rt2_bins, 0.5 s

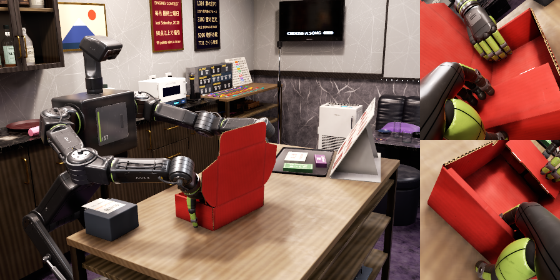R 583 -154 18, 0 0 -100, 0 100 0, 26, tips 15 26 125, 21 67 126, 4 67 125, -13 68 121, -28 70 109. L 621 70 74, 2 -26 -97, -5 96 -26, 54, tips 14 -13 124, 21 -80 125, 4 -82 125, -12 -79 121, -28 -80 109. Base. Camera 1269 -1194 592, -51 82 -25, 85 52 -3

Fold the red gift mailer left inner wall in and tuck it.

0 128 128 128 128 128 128 182 128 128 128 129 128 128 128 128 128 128 128 128 128 128 128 128 128 121 146 128 127 166 128 127 128 128 129 128 128 128 128 128 128 128 128 128 128 128 128 128
